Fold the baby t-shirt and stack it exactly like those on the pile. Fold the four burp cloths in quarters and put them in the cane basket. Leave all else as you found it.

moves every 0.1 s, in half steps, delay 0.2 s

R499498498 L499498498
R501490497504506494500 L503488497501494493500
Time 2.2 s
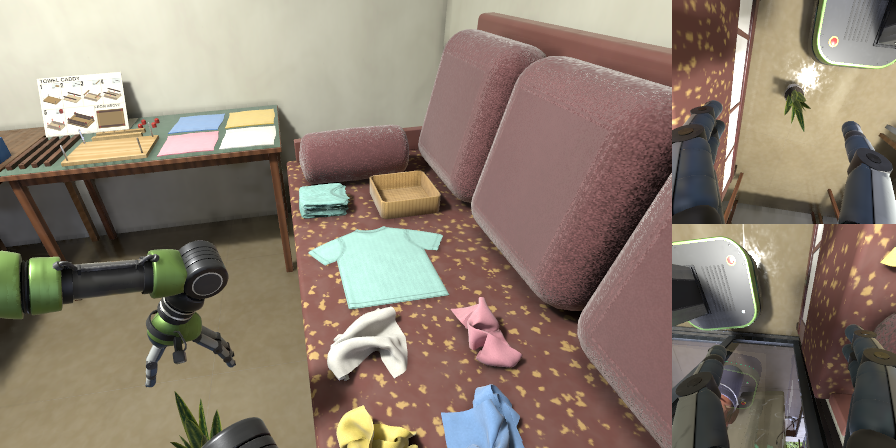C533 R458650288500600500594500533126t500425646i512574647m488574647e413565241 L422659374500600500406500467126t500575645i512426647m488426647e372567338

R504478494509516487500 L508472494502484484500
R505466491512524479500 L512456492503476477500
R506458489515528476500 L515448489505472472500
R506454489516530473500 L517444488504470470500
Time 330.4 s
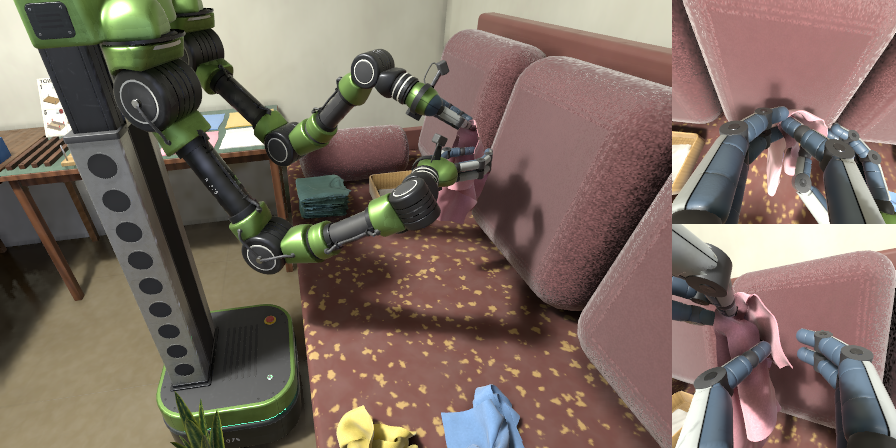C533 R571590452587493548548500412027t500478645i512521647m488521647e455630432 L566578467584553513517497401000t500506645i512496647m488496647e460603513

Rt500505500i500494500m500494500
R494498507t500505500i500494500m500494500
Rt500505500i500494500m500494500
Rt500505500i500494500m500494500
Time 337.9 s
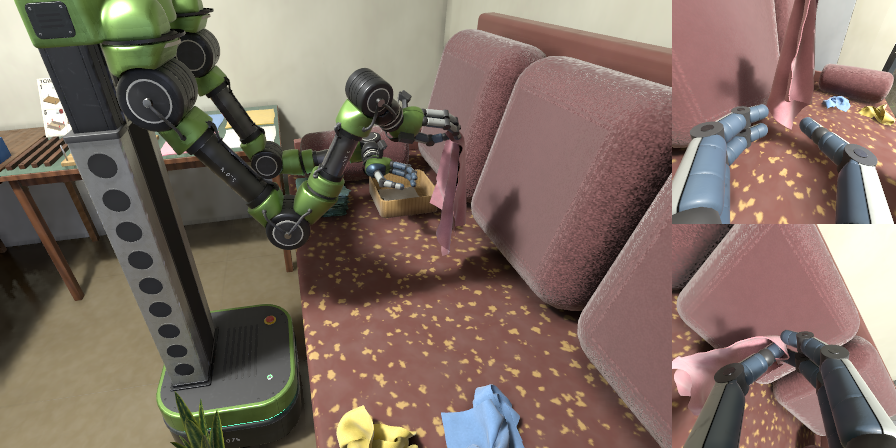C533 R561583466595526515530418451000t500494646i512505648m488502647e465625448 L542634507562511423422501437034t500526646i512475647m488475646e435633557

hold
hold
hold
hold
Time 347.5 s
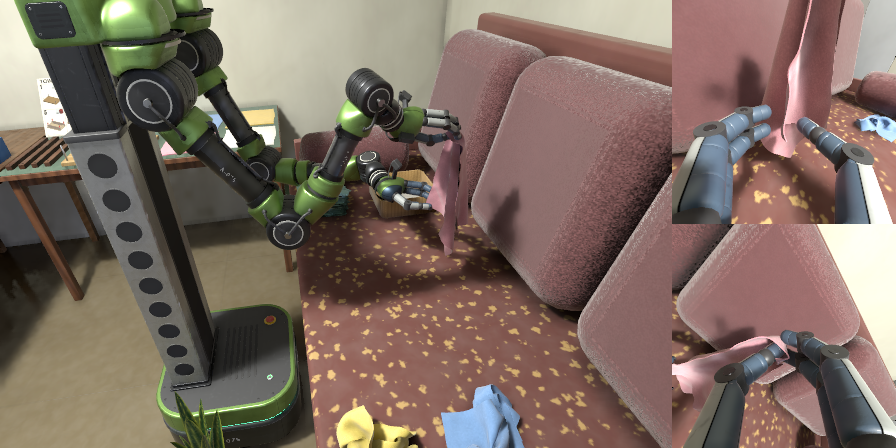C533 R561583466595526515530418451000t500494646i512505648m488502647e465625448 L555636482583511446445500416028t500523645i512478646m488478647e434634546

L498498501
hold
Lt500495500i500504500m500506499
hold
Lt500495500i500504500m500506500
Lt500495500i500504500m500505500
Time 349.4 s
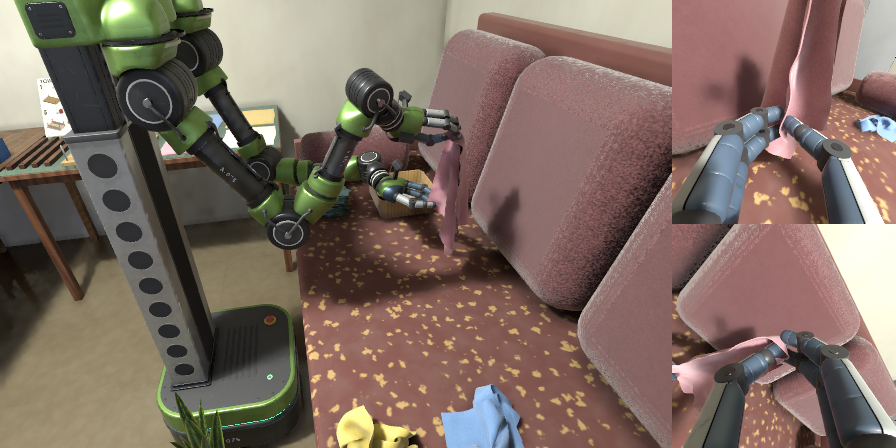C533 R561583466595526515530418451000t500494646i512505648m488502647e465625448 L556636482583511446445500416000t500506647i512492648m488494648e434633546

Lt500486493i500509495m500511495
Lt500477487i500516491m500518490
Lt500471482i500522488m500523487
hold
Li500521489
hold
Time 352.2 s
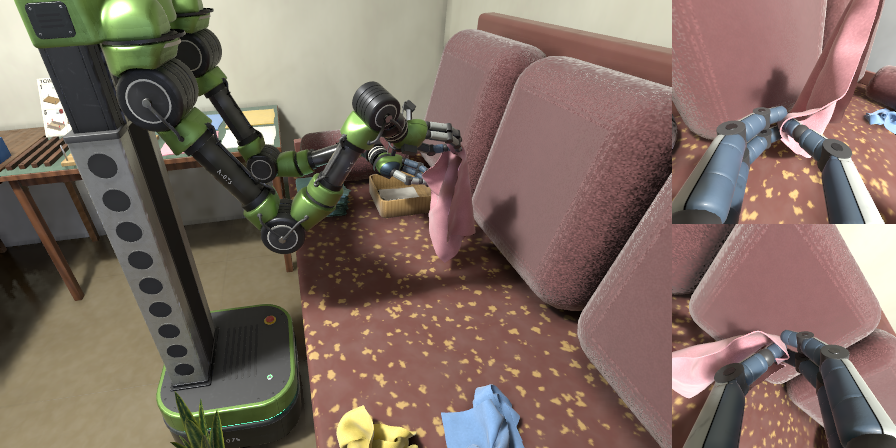C533 R562591467593531518536425444000t500494645i512505648m488502647e462627446 L555628502584524451449500414000t500504645i512495647m488497647e433634552

R506528504509502511500 L501466555508486514500
R506528504509502511500 L500464548514486511500
R504530505509502511500 L500462539521488508500
R503532503509502509500 L501460532531486506500
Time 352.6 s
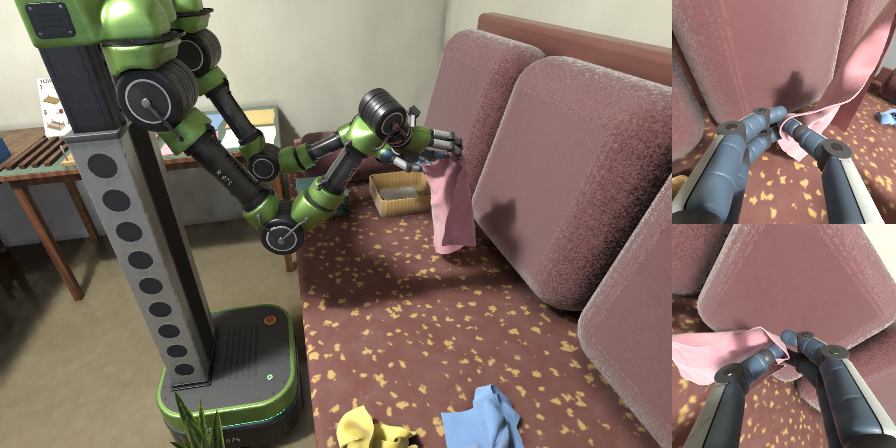C533 R564596467591536519540431439000t500494645i512505648m488502647e461627446 L556623511585532458456500410000t500504645i512495647m488497646e435633553

R503532503509504509500 L504458529537486503500
R505532502509504509500 L503458527538486502500
R503532503511506510500 L503458527538486502500
R503532503511506510500 L503458527538486502500
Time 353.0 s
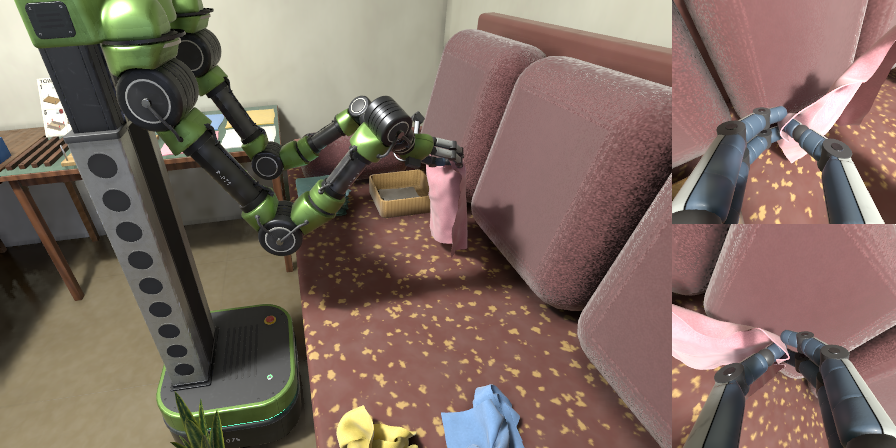C533 R565602468590540519542436435000t500494645i512505648m488502647e460628445 L556617517586541471462514409000t500504645i512495647m488497646e439631553

R503532503511506510500 L503458527538484502500
R501540502508504512500 L499478522533488505500
R496550500504502514500 L493512514522494510500
R488562499498500516500 L487544506513500514500
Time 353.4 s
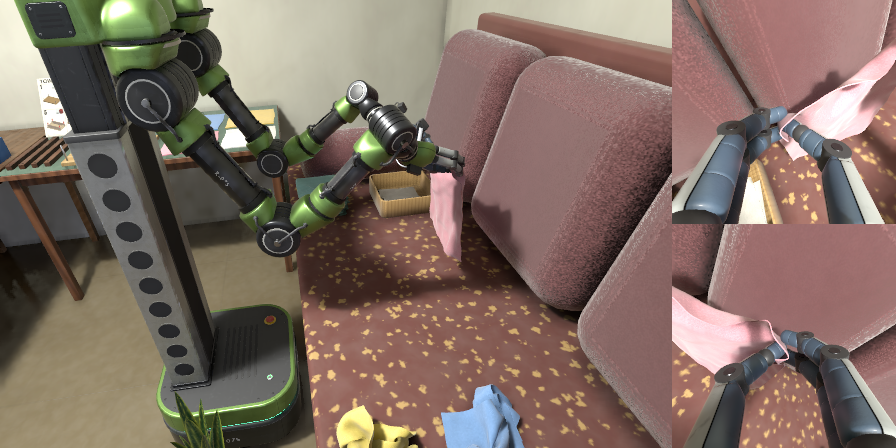C533 R566607468588544519544443430000t500494645i512505648m488502647e459629445 L557611522588546487469533411000t500504645i512495647m488497646e444629550

R486570498497500517500 L485564500506504517500
R477570497497500517500 L477568497506506517500
R463566497498500514500 L464566494507508515500
R451560494498500514500 L451562494508510514500
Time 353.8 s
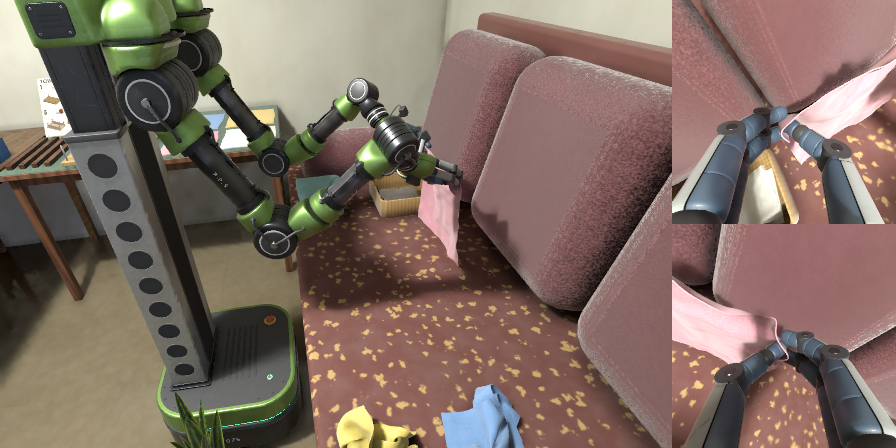C533 R565618468584552519548447430000t500494645i512505648m488502647e456631445 L556618523584553491467538414000t500504645i512495647m488497646e443629550

R444558492497500512500 L444558492509510511500
R441556491497498512500 L441556491511510510500
R441556491497498512500 L441556491511510510500
R443556491499500513500 L441558491512512512500
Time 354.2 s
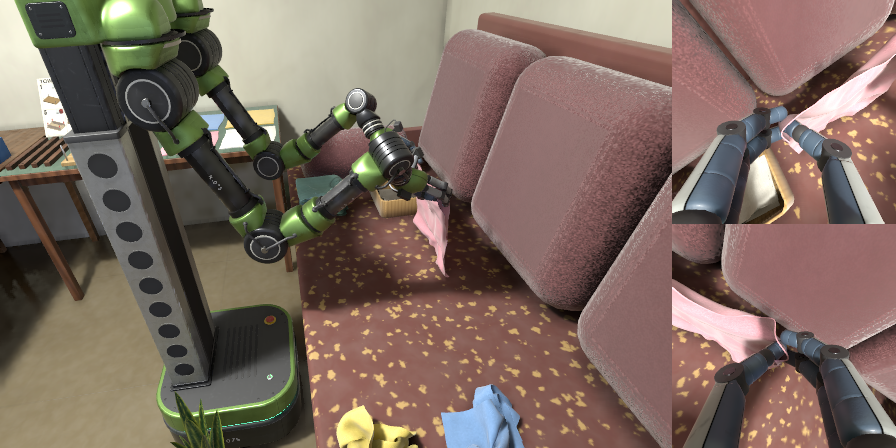C533 R557628467579558518552450431000t500494645i512505648m488502647e449634445 L548628522579560489459539417000t500504645i512495647m488497646e437632550

R443558491499500513500 L444556492509512511500
R441556491499500512500 L441556491509510511500
R438554493498500510500 L439554490507508510500
R435554492498500510500 L436554489506506508500
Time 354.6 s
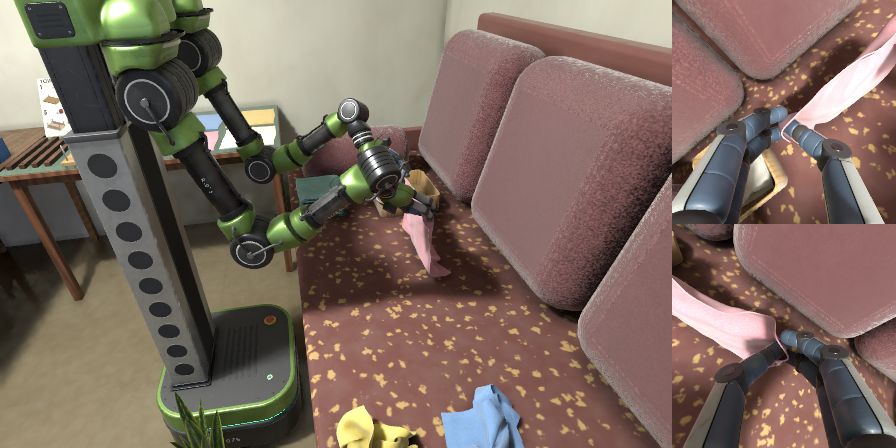C533 R548638465575564518556453432000t500494645i512505648m488502647e440637445 L539638520575565488452541423000t500504645i512495647m488497646e430635550

R434552490498500510500 L434554490504506509500
R434552490498500510500 L434554490504506509500
R434552490498500510500 L434554490502506510500
R436552489498500510500 L434552490502506510500
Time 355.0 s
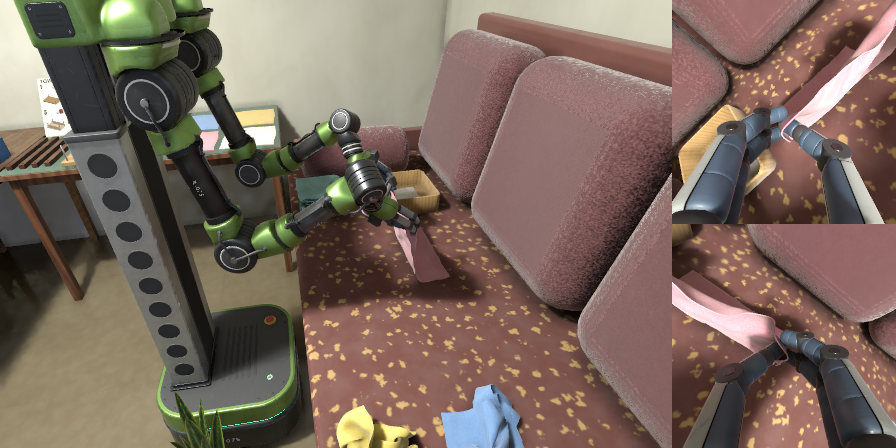C533 R538647464571568517559456432000t500494645i512505648m488502647e430640445 L529647518571569488447541426000t500504645i512495647m488497646e421638551

R436554489498500510500 L434552490504506509500
R433550488498498510500 L432550491503506507500
R429548488499498512500 L430548490503506507500
R425544490499500512500 L425544490501504508500
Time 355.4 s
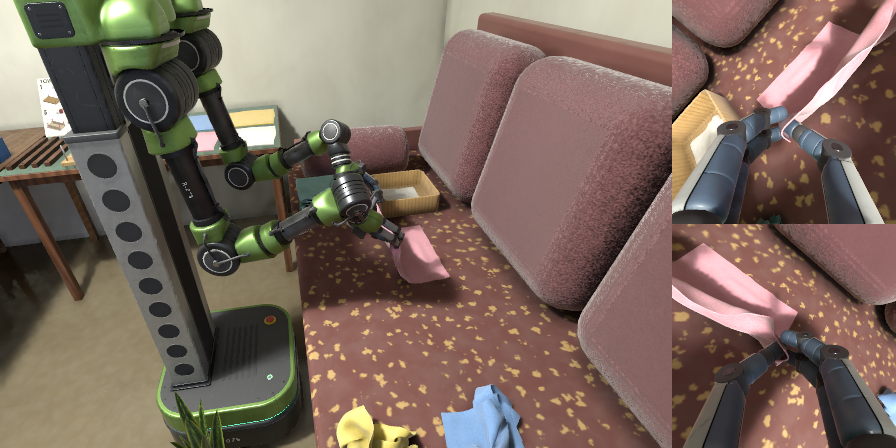C533 R527656462568572517561458433000t500494645i512505648m488502647e420641445 L519656517567573487443540428000t500504645i512495647m488497646e411640552

R423542489497500512500 L424542488501504508500
R423540489497500512500 L423540489501504508500
R424542488497500512500 L423542489501504508500
R424538488499500512500 L424538488501504506500
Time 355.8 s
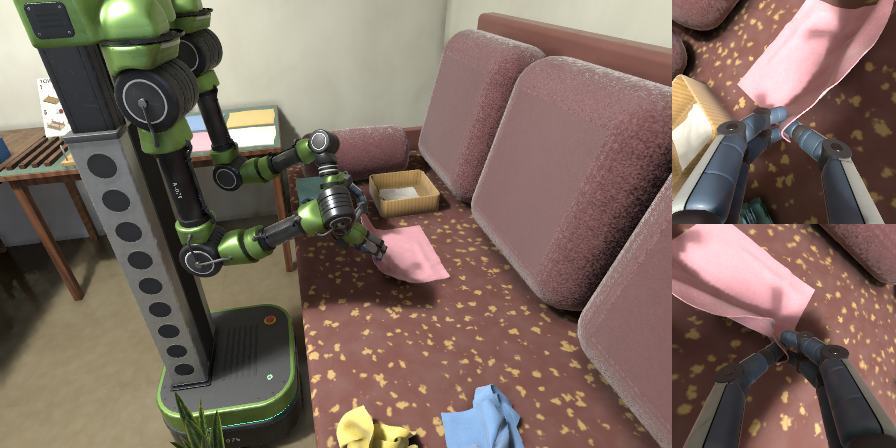C533 R515663460563576516564461433000t500494645i512505648m488502647e409642446 L507663515564576486439538430000t500504645i512495647m488497646e401642554

R427532489499500512500 L427532489501504506500
R429526488498500510500 L427528489502504504500
R431524489498500510500 L429524488502504504500
R430522490500500509500 L430524490502504504500
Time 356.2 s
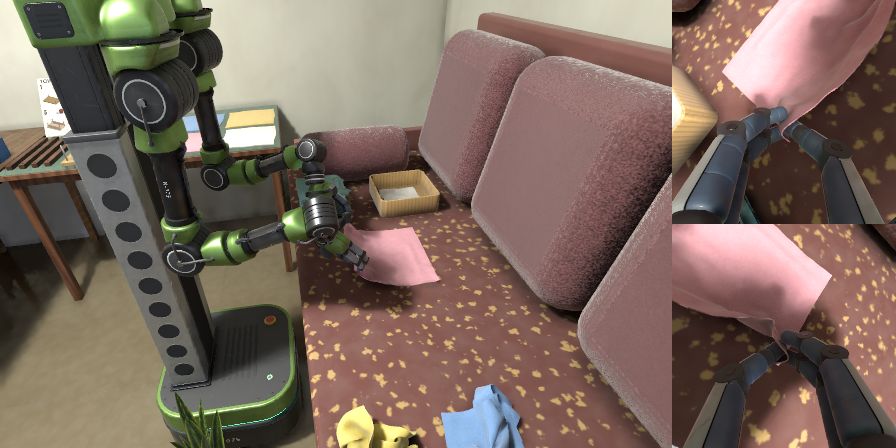C533 R505669459558580516566465434000t500494645i512505648m488502647e401641446 L496669513561578485437536432000t500504645i512495647m488497646e393642555

R430522490500500509500 L430522490502504504500
R441518491499500507500 L441518491502504504500
R463512495
hold
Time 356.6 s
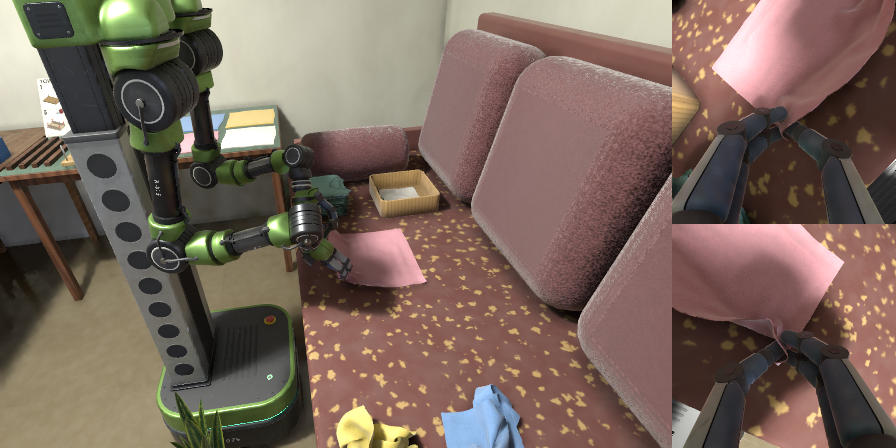C533 R492673457554583515568468434000t500494645i512505648m488502647e390639448 L484673512559580485434536434000t500504645i512495647m488497646e382640560

hold
hold
L498500501
hold
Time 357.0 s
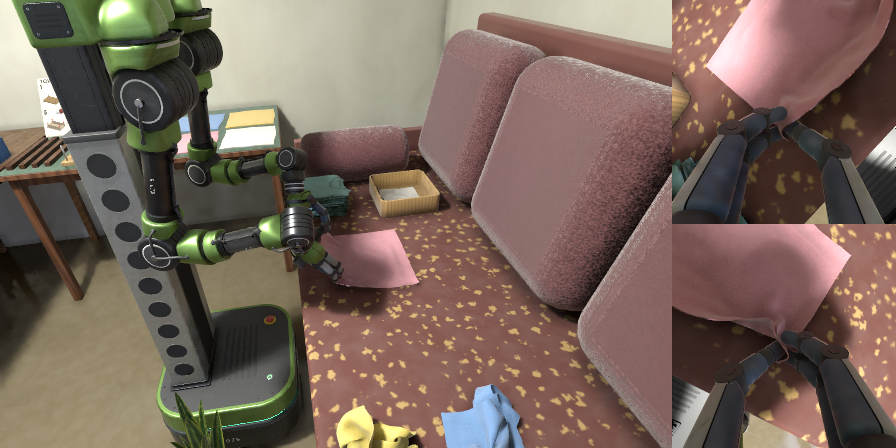C533 R489674456553584515568469434000t500494645i512505648m488502647e388639449 L481674511558580484433536434000t500504645i512495647m488497646e381640560

hold
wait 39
R511488500 L512490503503500501500
R524478500501502497500 L525480506505502502500
R536470501 L537470509508502503500
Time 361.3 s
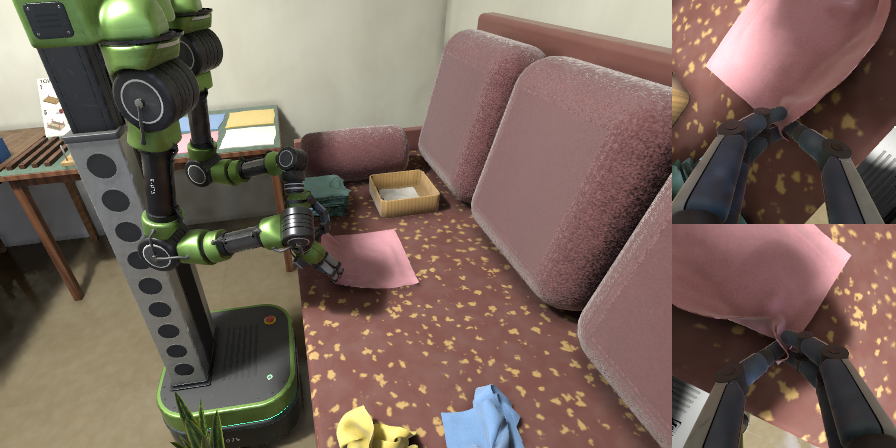C533 R489674456553584515568469434000t500494645i512505648m488502647e389639449 L481674511558580485433536435000t500504645i512495647m488497646e381640560

R540470502501504497500 L543468511509502505500
R540468502 L543466511509502505500
R540470502499504498500 L543468511507502506500
R548476505500504500500 L551474512507502506500
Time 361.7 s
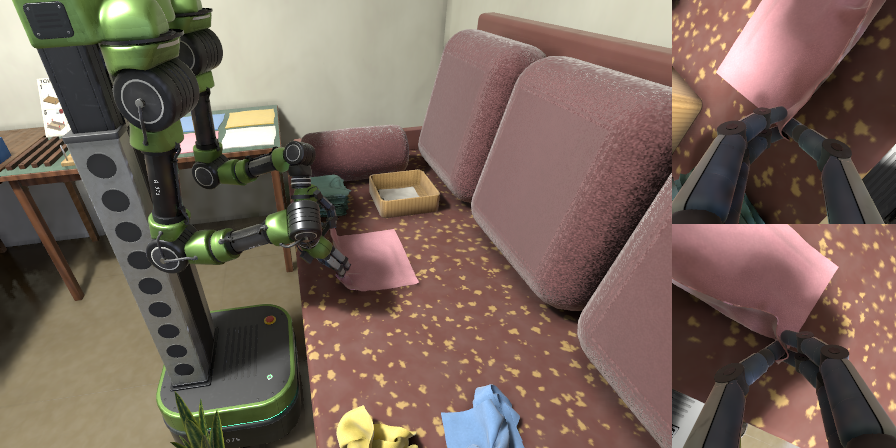C533 R496669457554583514567468433000t500494645i512505648m488502647e395640448 L487669513556582487432537437000t500504645i512495647m488497646e389641557

R560482506501504502500 L561484514505502506500
R568490509502504504500 L568490515506502508500
R570492510500504504500 L573492515506502508500
R570494510500504504500 L573494515506502508500
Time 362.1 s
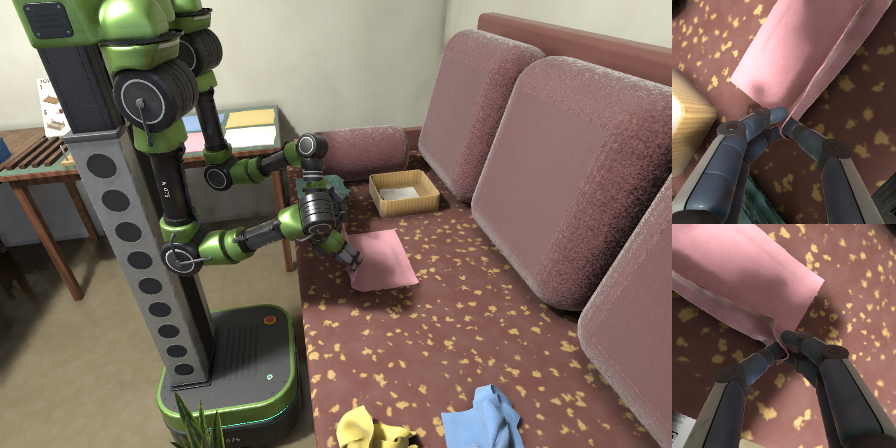C533 R505666457554583513566469431000t500494645i512505648m488502647e405641446 L496666515553584489430536439000t500504645i512495647m488497646e401642553

R570496510499504503500 L571496516506504508500
R566504510498504505500 L568504515506504508500
R563514509499502507500 L563514513505504506500
R561522508498500510500 L560522512505502506500
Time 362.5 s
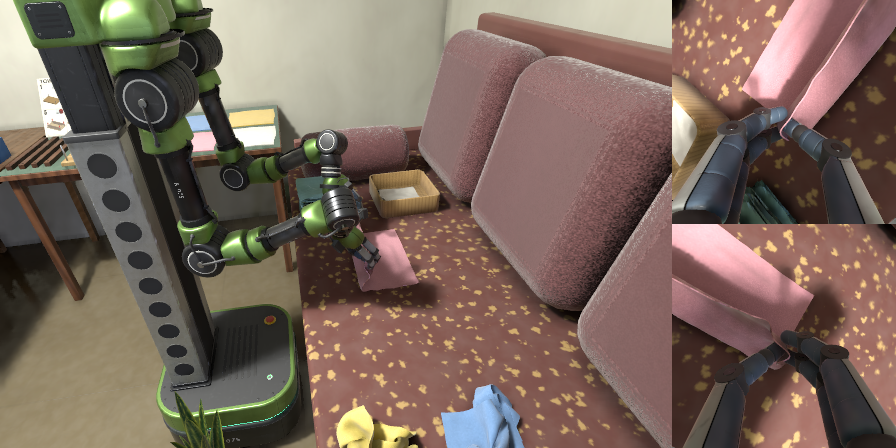C533 R516666459552585512565470430000t500494645i512505648m488502647e417642445 L508666517548587491427535441000t500504645i512495647m488497646e415640551

R559526509498500510500 L560528512504502509500
R559528509498500510500 L560528512504502509500
R557528509500500509500 L558528511504504509500
R547526507499500507500 L545526508
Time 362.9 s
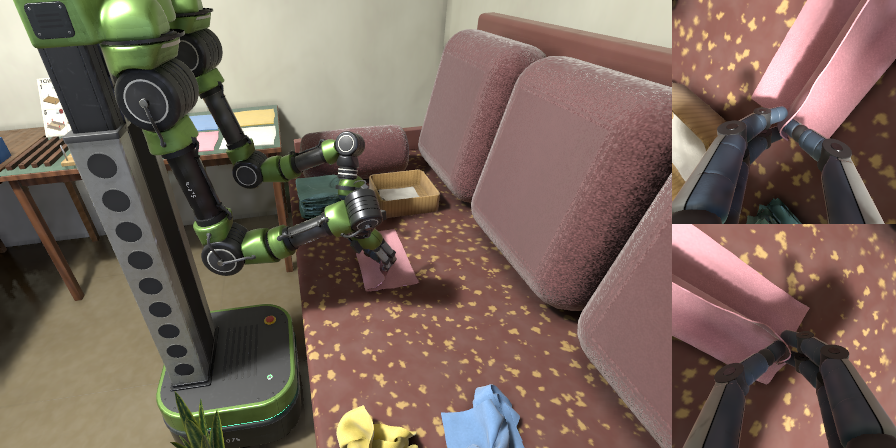C533 R526670460547588511567473430000t500494645i512505648m488502647e429640445 L518671519544590492424532443000t500504645i512495647m488497646e425637549

R535524504499500507500 L534524507502502504500
R523524503497500508500 L525524506
R521522502 L520524506501500502500
R520524504499500507500 L520524504501500502500
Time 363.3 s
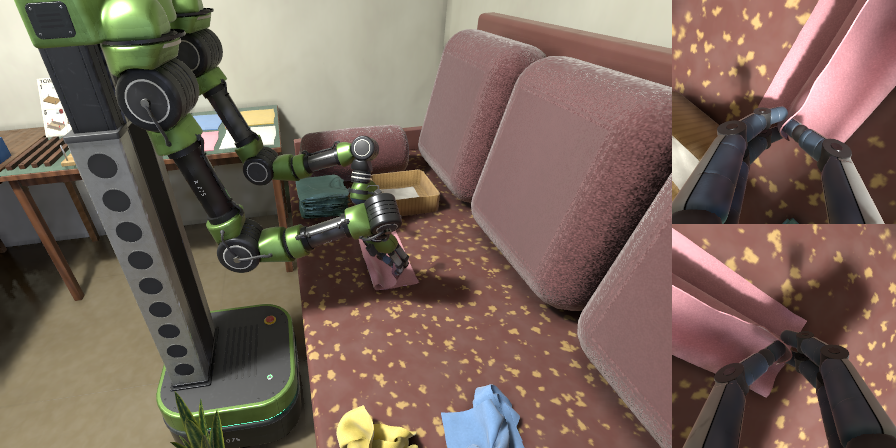C533 R533674461543590511568476430000t500494645i512505648m488502647e435639445 L525674520541591493422531445000t500504645i512495647m488497646e431635548

R520524504499500507500 L520524504499500503500
R520524504499500507500 L520524504499500503500
R519522503499500507500 L518522505499500503500
R512514501 L512514503
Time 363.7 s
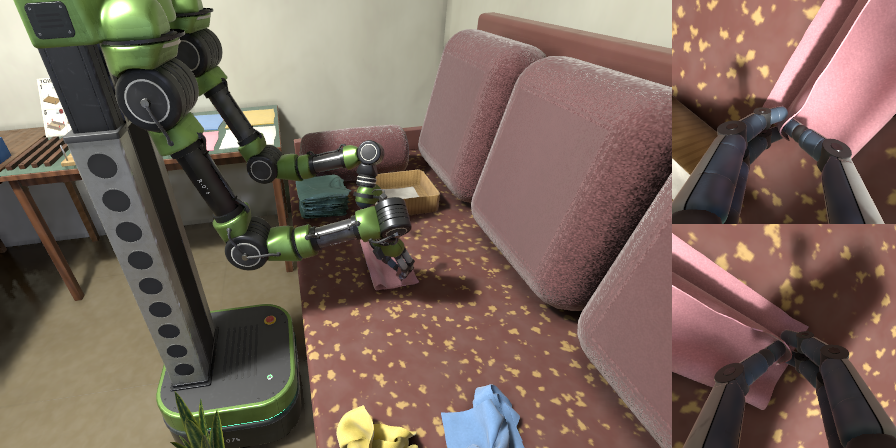C533 R536679462539592510569478431000t500494645i512505648m488502647e441637445 L529679521540592493422529445000t500504645i512495647m488497646e436633548

hold
L501502502
hold
hold
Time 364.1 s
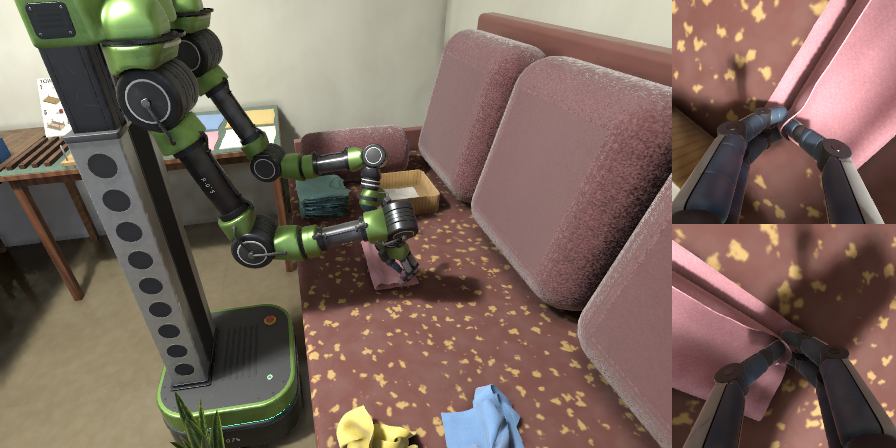C533 R538681462537593510569480431000t500494645i512505648m488502647e444636445 L531681521539592492422529445000t500504645i512495647m488497646e437632548

R500500500
hold
hold
hold
hold
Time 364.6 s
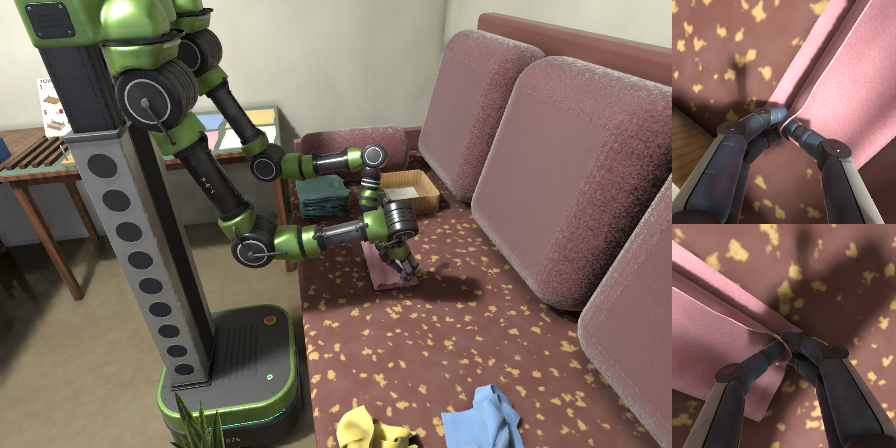C533 R538681462537593510569480431000t500494645i512505648m488502647e444636445 L531681521539592492422529445000t500504645i512495647m488497646e437632548

R497498499
hold
Rt500520488i500482490m500485491 Lt500480488i500515492m500515492
R500498500t500502496i500500496m500503497 L498498501t500499496i500498497m500497498
Rt500484500i500513499m500519500 Lt500515499i500487499m500483500
Rt500482501i500520500m500518500 Lt500522501i500480500m500477501
Rt500478502i500521501m500522501 Lt500523502i500480501m500478501
Rt500489500i500512500m500512500 Lt500512501i500488501m500489501
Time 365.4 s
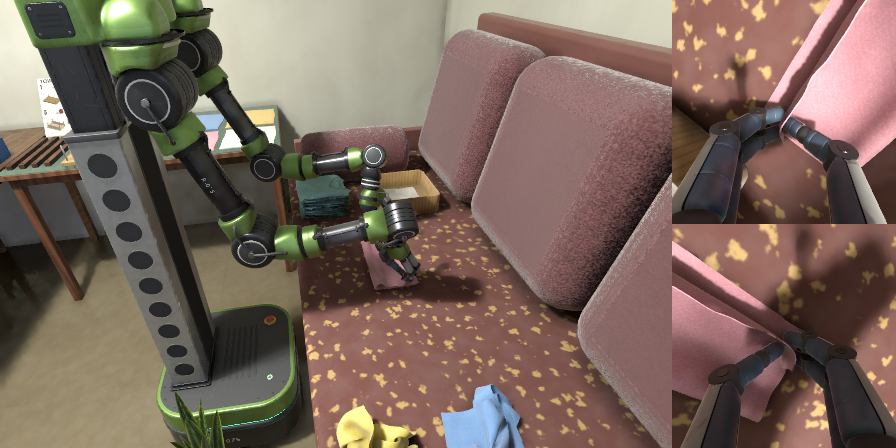C533 R538681462537593510569480431015t500483645i512515646m488515646e444636445 L531681521539592493422529445014t500516645i512485646m488484646e437632548

Rt500496500i500504500m500506500 Lt500504500i500496500m500497500
hold
L500498500
R498496501
L500496500
hold
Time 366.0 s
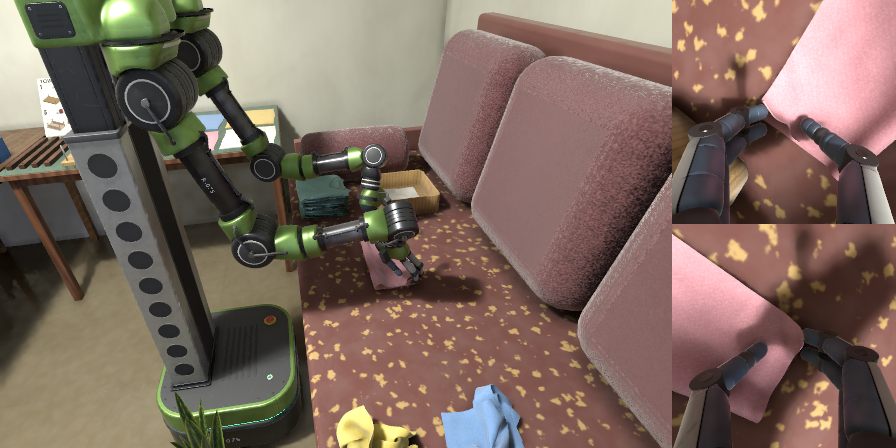C533 R538681462537593510569480431036t500473645i512526647m488526646e444636445 L531681521539592493422529445036t500527645i512474646m488474647e438632548

R500490500 L501490502
R503482501 L503482501
R504476500 L503476503
R504474500 L505474502
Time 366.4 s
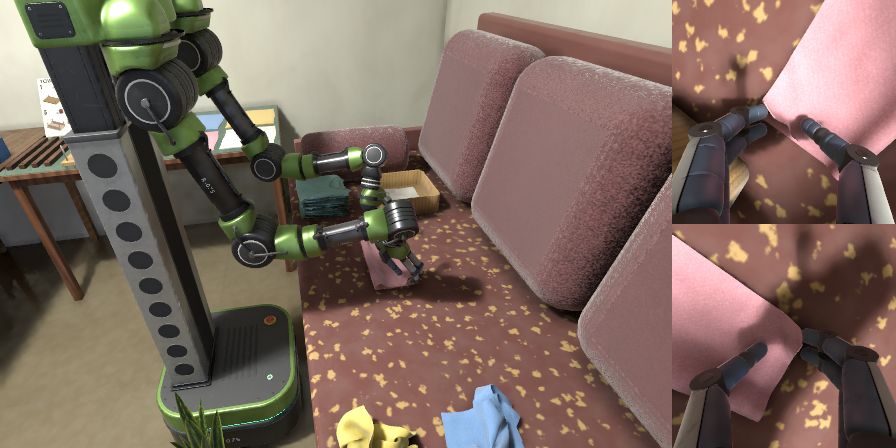C533 R539680462537593510569480431036t500473645i512526647m488526646e444636445 L531680521539592493422529445036t500527645i512474646m488474647e438632548

R504472500 L505472502
R504470500500502500500 L505472502
R500470500500510504500 L504464509497490503500
R492470501502522510500 L505454520494476507500
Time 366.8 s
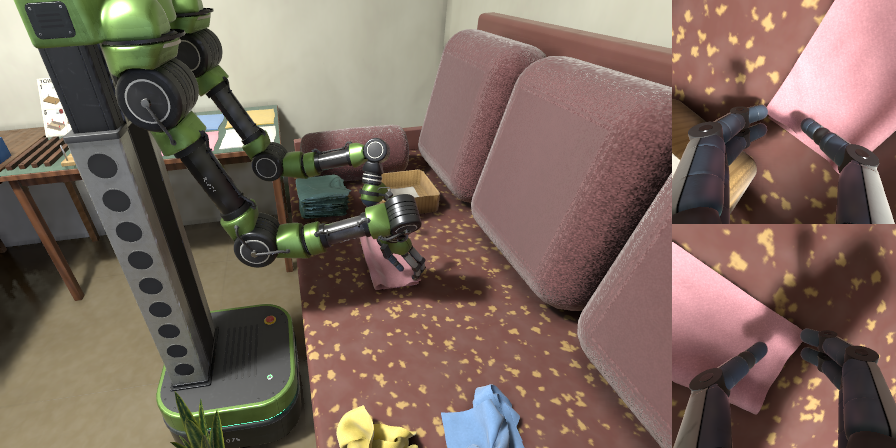C533 R539676462537593510569480431036t500473645i512526647m488526646e446635445 L532676521539592492422529445036t500527645i512474646m488474647e439631548

R486470502505534515500 L507444530492464510500
R483468501506540519500 L507440534490458511500
R482468499505542522500 L505438535488454512500
R482468499505542522500 L506438537488454512500
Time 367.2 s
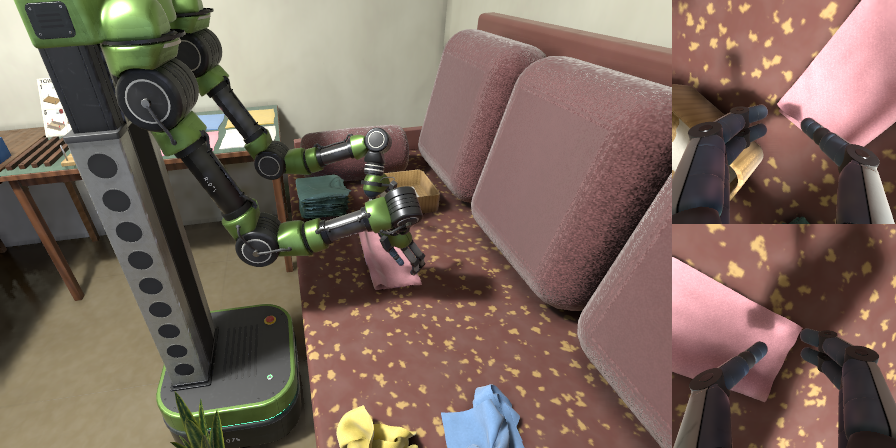C533 R538671462531595506559486420036t500473645i512526647m488526646e447635445 L533668525536593495430523432036t500527645i512474646m488474647e441630549

R482470499505542520500 L506438537488454512500
R480470500506540519500 L506440537488454512500
R485476500505532515500 L503452527491464509500
L501470517
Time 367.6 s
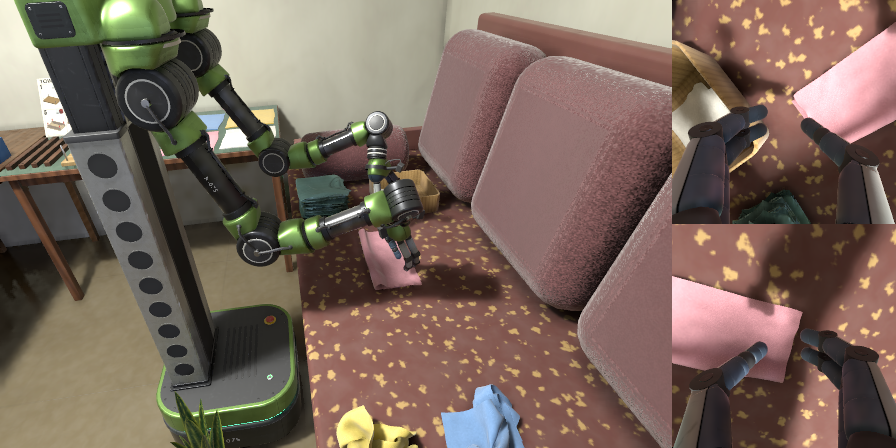C533 R535666462521598503540494408036t500473645i512526647m488526646e447635445 L534658531530595497449513415036t500527645i512474646m488474647e444629552

R496492500
hold
hold
hold
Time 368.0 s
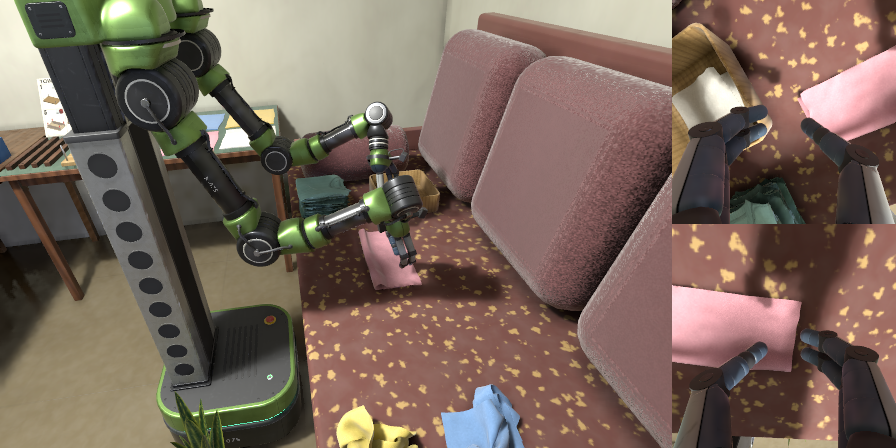C533 R534665462517599503532497405036t500473645i512526647m488526646e448635445 L535655533528596498457510410036t500527645i512474646m488474647e445628553

R497510503500508504500t500505500i500495500m500495500 L505490522498490496500t500506500i500494500m500494500
R494520505498514510500 L511480543496478491500t500512500i500488500m500488500
R493528508497520512500t500505500i500495500 L515472561492470488500
R493532508497520512500t500504500i500495500m500495500 L515470568492466486500
R492532506498522514500t500506498i500495499m500496499 L516468570493466484500
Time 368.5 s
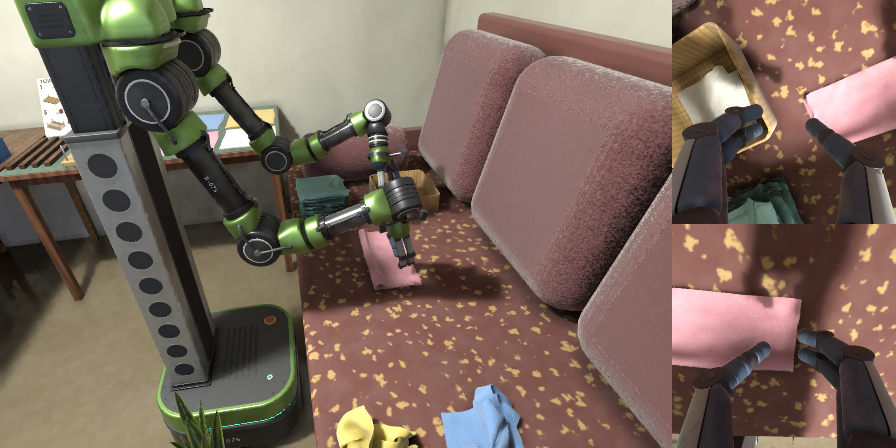C533 R534667462513599501527498404027t500478645i512522647m488522646e448635445 L536653538532595498466510407055t500537645i512465646m488465647e444629555

R492532506498522514500t500502500i500498500m500498500 L516468570493466484500
R492532506498522514500t500505499i500496499m500497499 L516468570493466484500
R493532508498520514500t500509497i500492498m500493498 L516470570493466485500
R494534505498514510500t500499501i500500501m500500501 L516474570494470487500
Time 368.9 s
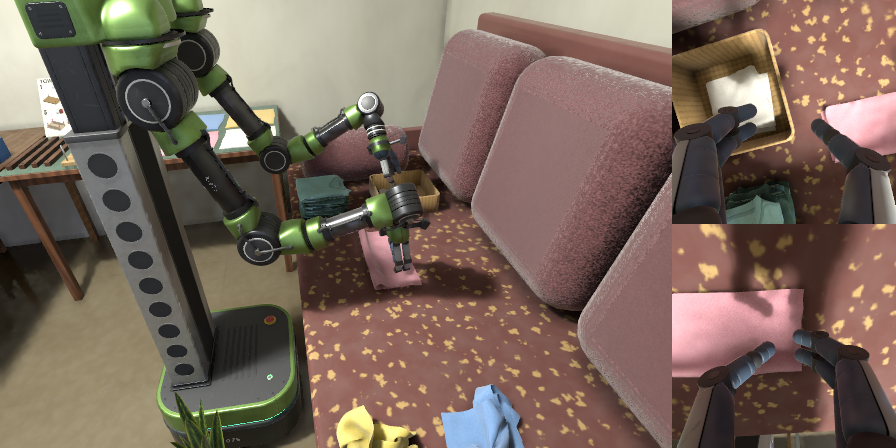C533 R532673463505600498515498401019t500482645i512518646m488518646e448635446 L540648550540592501485508401060t500539645i512462646m488462646e441630559

R495534502i500503501m500502501 L515478572495472489500
R496536500 L515480572495474489500
R498534501 L513482569497476488500
R498528501t500499500 L509486559496480491500
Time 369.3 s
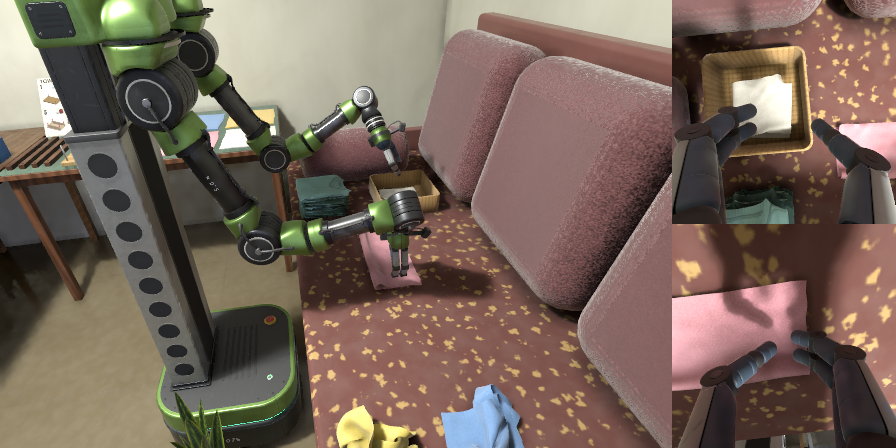C533 R532679464500600497509497400018t500482646i512517647m488517646e447635446 L543644561545589505502505400060t500539645i512462646m488462646e440630562

R498520501 L506490548497484493500
R498514501 L504494538496488495500
R497510499 L503496531496490495500
R497508499 L502498523
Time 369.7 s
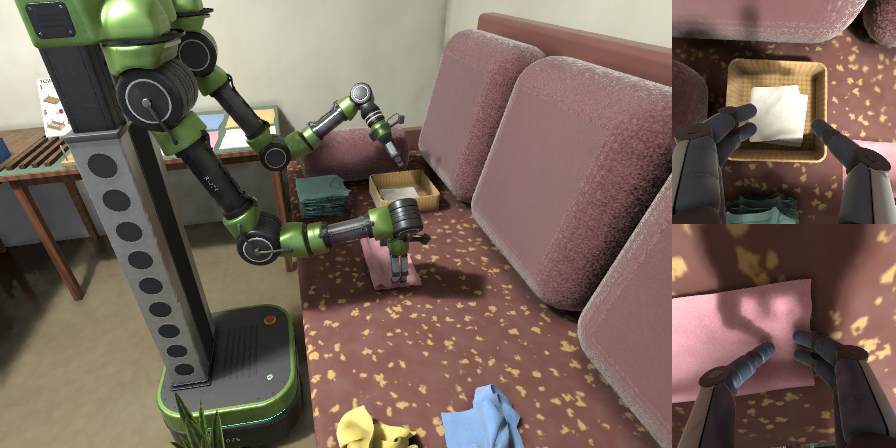C533 R532683464500600497509497400020t500481646i512518647m488518646e447635446 L544642570548587507512502401060t500539645i512462646m488462646e439630565

L501498513
L500498504499498498500
hold
Rt500499500
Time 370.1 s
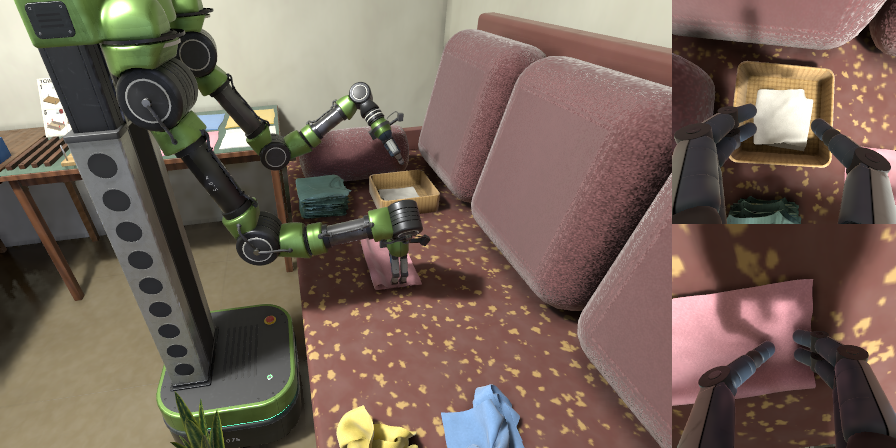C533 R532683464500600497509497400019t500481645i512518647m488518646e447635446 L545642573549587507515500401060t500539645i512462646m488462646e439630566

hold
R498502501t500504500i500495500m500496500
R497502503
R498502505i500495500m500496500
R497502508t500504500i500495500m500496500
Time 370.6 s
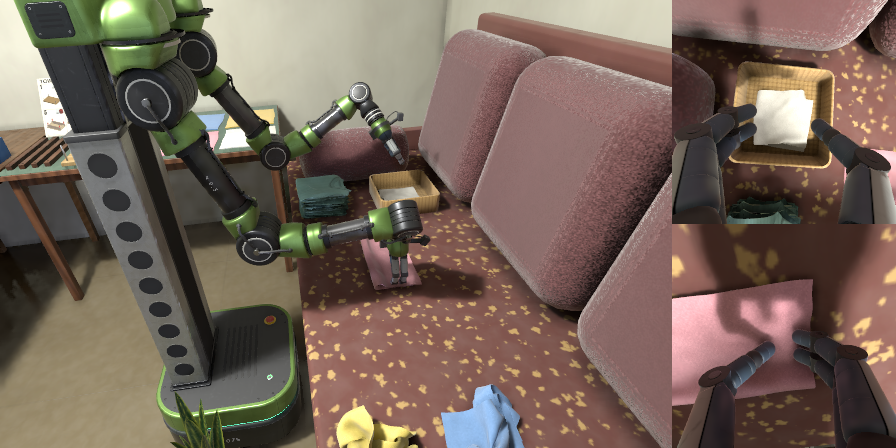C533 R532683464500600497509497400015t500484645i512515647m488516646e447635446 L545642573549587507515500401060t500539645i512462646m488462646e439631566

R497502508t500504500i500495500m500496500
R497502508t500504500i500494500m500495500
R497502508t500504500i500494499m500495500
R497502508t500504500i500494499m500495500
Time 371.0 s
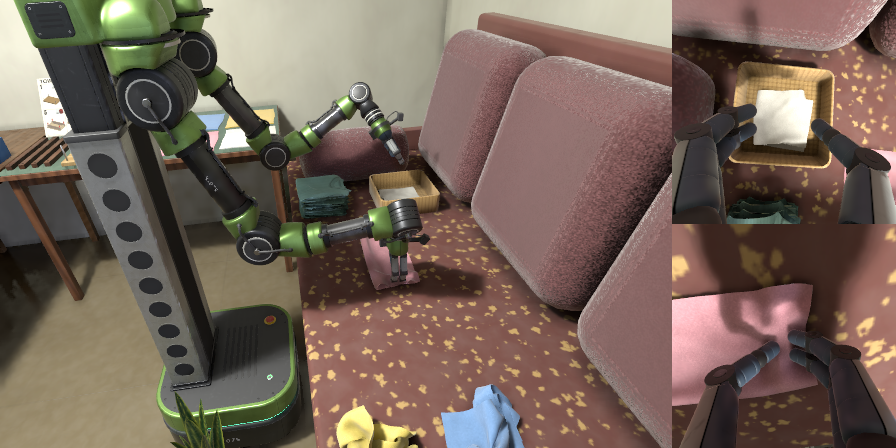C533 R532683465500600497509497400007t500488645i512511647m488512646e447635446 L545642573549587507515500401060t500539645i512462646m488462646e439631566

R497502508t500505500i500494500m500495500
Rt500505500m500495500
Rt500505500i500495500m500495500
Rt500505500i500494500m500494500
